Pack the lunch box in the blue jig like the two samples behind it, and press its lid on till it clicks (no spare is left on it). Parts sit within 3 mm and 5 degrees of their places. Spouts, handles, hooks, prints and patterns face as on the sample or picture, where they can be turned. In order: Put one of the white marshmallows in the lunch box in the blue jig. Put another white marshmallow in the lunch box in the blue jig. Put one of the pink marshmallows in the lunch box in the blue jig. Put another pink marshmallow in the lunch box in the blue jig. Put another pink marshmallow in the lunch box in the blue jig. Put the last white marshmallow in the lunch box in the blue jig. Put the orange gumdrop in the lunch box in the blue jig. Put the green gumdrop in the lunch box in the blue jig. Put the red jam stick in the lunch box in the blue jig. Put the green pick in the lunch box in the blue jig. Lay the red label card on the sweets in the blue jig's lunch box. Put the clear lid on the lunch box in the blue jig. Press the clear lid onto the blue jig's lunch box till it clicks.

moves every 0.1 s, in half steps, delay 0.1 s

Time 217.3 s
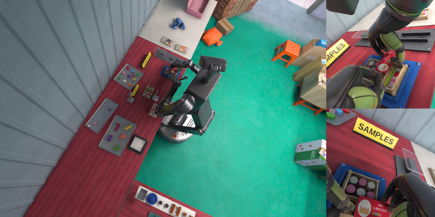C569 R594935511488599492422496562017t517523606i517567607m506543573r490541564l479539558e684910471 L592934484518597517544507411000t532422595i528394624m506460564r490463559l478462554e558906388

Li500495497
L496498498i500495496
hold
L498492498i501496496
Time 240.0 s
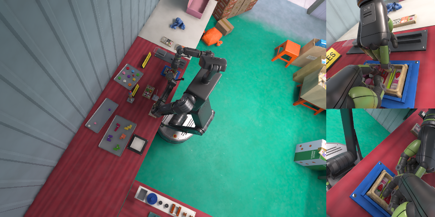C569 R599933513508599511472513405038t515510614i515583615m506543575r490540566l478539559e672888527 L588936486521596517527511404000t532422595i529389621m506460564r490463559l478462554e549901386

Li500504501
R502498496i500501500
R502498496500500500500
R504498496
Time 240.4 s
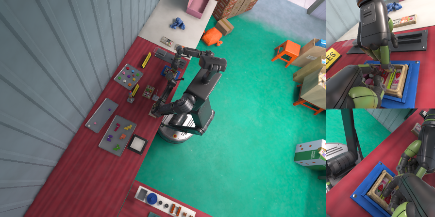C569 R600933513509599512472514405039t515510614i514584616m506543575r490540566l478539559e672888527 L588936486521596517527511404000t532422595i529390621m506460564r490463559l478462554e549901386

R504494498
R502488498i500499499
R502482500 Li499504502
R502476506498504502500
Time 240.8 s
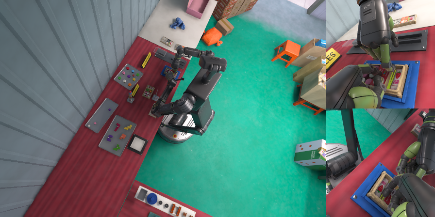C569 R600932513509599512472514405038t515510614i515583615m506543575r490540566l478539559e672888528 L588936486521596517527511404000t532422595i529390621m506460564r490463559l478462554e549901386

R503476514494510504500
R503480522490516505500 L502502496
R504484526490518505500
R503488522494512504500 Li498503501
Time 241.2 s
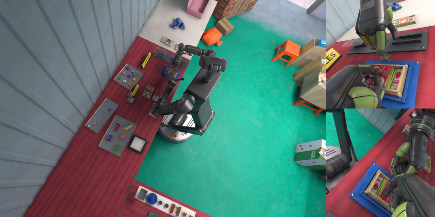C569 R601928517507600506464508407038t515510614i515583615m506543575r490540566l478539559e675885529 L588936486521596517527511404000t532422595i529390622m506460564r490463559l478462554e549901386

R501492514496508504500
hold
Li499503501
hold
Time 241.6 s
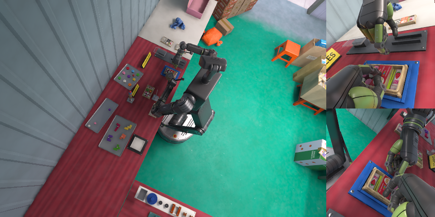C569 R601927519505600503459505409038t515510614i515583615m506543575r490540566l478539559e677884529 L588936486521596517527511404000t532422595i528390621m506460564r490463559l478462554e549901386

hold
hold
hold
hold
R502498496
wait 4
L502502496i500504501
L504502496
hold
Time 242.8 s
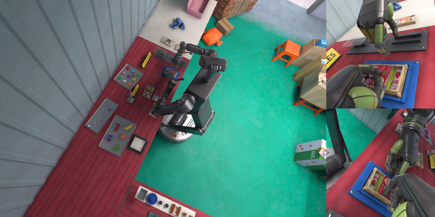C569 R601927519505600503459505409038t515510614i515583615m506543575r490540566l478539559e677884529 L588936486521596517527511404000t532422595i529390621m506460564r490463559l478462554e550901386

L506500496
hold
hold
Li499504502
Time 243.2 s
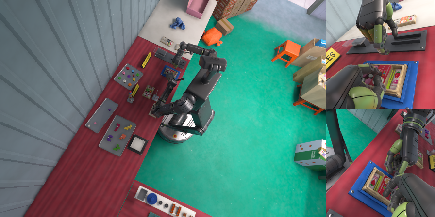C569 R601927519505600503459505409038t515510614i515583615m506543575r490540566l478539559e677884529 L588936486521596517527511404000t532422595i529390621m506460564r490463559l478462554e550901386

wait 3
L502500498
L502498498
L502494496i500503501
L502488496
L502482496500498500500
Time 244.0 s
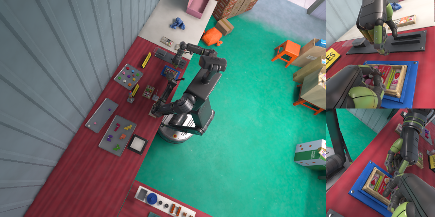C569 R601927519505600503459505409038t515510614i515583615m506543575r490540566l478539559e677884529 L589935486521596517527511404000t532422595i528392622m506460564r490463559l478462554e550901386

L502472494i500499499
L499464486i500497499
L498468470500496500500e489494487
L499476452500488502500e496502470
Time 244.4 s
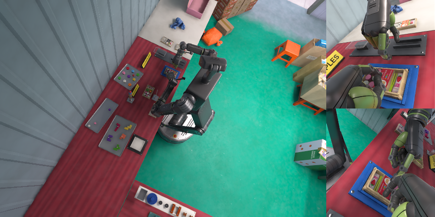C569 R601927519505600503459505409038t515510614i515583615m506543575r490540566l478539559e677884529 L589930485521596517528511405000t532422595i528392622m506460564r490463559l478462554e549900387

L502484438500478502500
R498496496 L505488429498472502500
R489496487 L507490429498470502500
R478498475498502500500 L508490433498470502500
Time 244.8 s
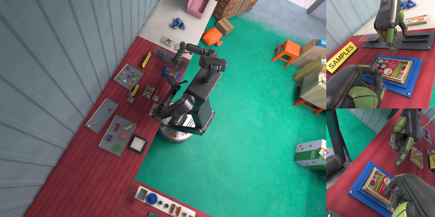C569 R601926519505600503459505409038t515510614i515583615m506543575r490540566l478539559e677884529 L589926472517597519541511410000t532422595i528390622m506460564r490463559l478462554e551903378

R470498470496504502500 L504492442498472502500
R466498468494506502500 L501494454498480502500
R466496466494506502500 L500496476
R470498468494504502500 L501498492
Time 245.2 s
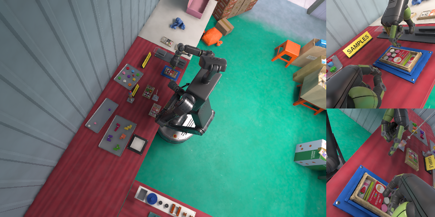C569 R595926513504600501456502410038t515510614i515583615m506543575r490540566l478539559e672888528 L589924460512597521558511419000t532422595i528390622m506460564r490463559l478462554e558906369

R481498481 L502500498500500500500
R493498492
hold
hold
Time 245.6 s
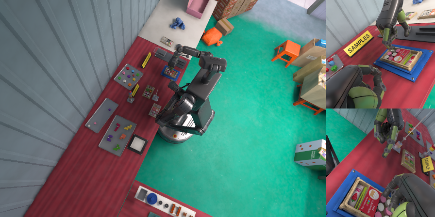C569 R590926509503600498455500411038t515510614i515583615m506543575r490540566l478539559e669890526 L590924460511597521559511420000t532422595i528390622m506460564r490463559l478462554e559906369

L500498498
hold
Rt500500501i501501502
Rt501496505i502507506m499501511
Rt502489509i503515510m499514534
Rt499482508i504519507m499544547
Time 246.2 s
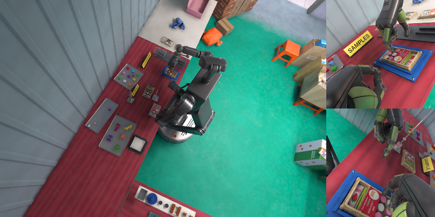C569 R590926509503600498455499411043t516508617i516588619m506543581r490540566l478539559e669890526 L590924460511597521559511420000t532422595i528390622m506460564r490463559l478462554e559906369

Rt499483504i506514503m501558537
Rt500490501i505506500m501543517
Rt501495500i504502500m501523502
Rt500498500m501511500
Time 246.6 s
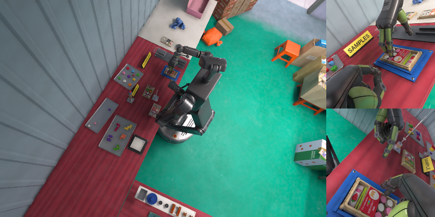C569 R591926509503600498455499411096t516489623i522605624m506598626r490540566l478539559e669890526 L590924460511597521559511420000t532422595i528390622m506460564r490463559l478462554e559906369

hold
Rm500504500
R498498500t500504501i500495501m500496500
R491496515
